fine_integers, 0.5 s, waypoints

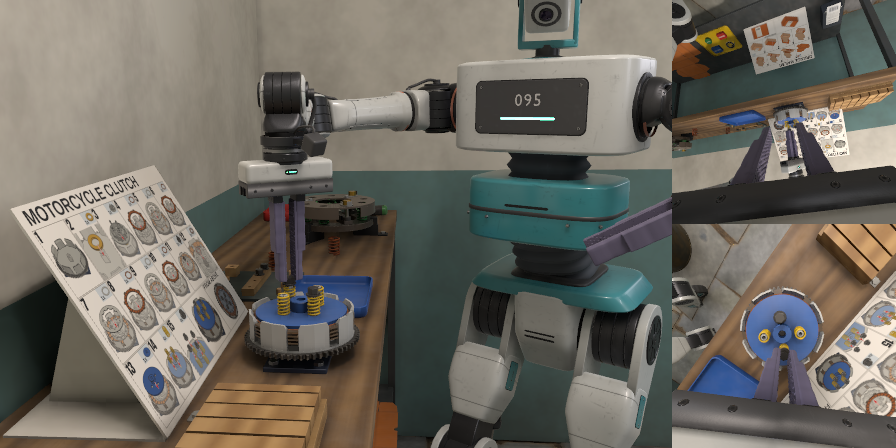R 580 -175 940, 0 -1 -100, 90 -44 0, 13. L 415 215 997, 33 -80 -50, 92 38 0, 40. Base. Camera 1229 463 1196, -75 -63 -20, -64 77 -2
58041,-17499,94034,26623,16539,-135,1275,41496,21542,99744,12090,18058,-6995,4026,0,0,0

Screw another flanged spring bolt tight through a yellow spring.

58083,-17418,93934,31364,-577,23,0,41517,21552,99734,12090,18060,-6998,4026,5,-1,3
